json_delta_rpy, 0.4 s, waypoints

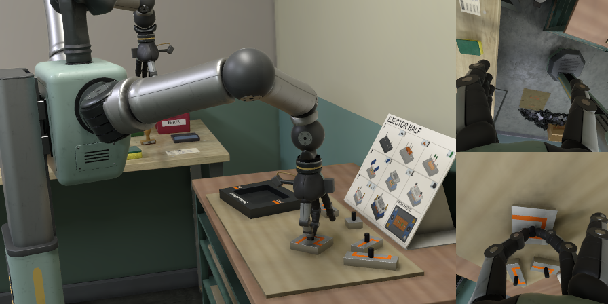R 496 -336 51, 1 0 -100, 74 67 1, 6, tips 0 -11 145, 23 93 137, 0 12 146, -23 93 137. L 375 551 310, 0 0 -100, 0 -100 0, 126, tips 0 76 145, 23 -74 147, 0 -74 147, -23 -74 147. Base. Camera -217 -1640 616, 36 90 -24, 92 -38 -6

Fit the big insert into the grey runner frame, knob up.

{"right": {"position": {"x": 0.5, "y": 10.8, "z": 33.8}, "rotation": {"roll": 0.0, "pitch": 0.1, "yaw": 1.8}, "grip": 0.00, "thumb": {"thumb_x": 0.0, "thumb_y": 17.2, "thumb_z": -8.4}, "index": {"index_x": 0.0, "index_y": -7.8, "index_z": 5.0}, "middle": {"middle_x": 0.0, "middle_y": -25.5, "middle_z": -13.5}, "ring": {"ring_x": 0.0, "ring_y": -7.8, "ring_z": 5.0}}, "left": {"position": {"x": 0.1, "y": -0.3, "z": 0.1}, "rotation": {"roll": 0.0, "pitch": -0.1, "yaw": 0.0}}, "base": {"forward": 0.0, "left": 0.1, "turn_left": 0.0}}
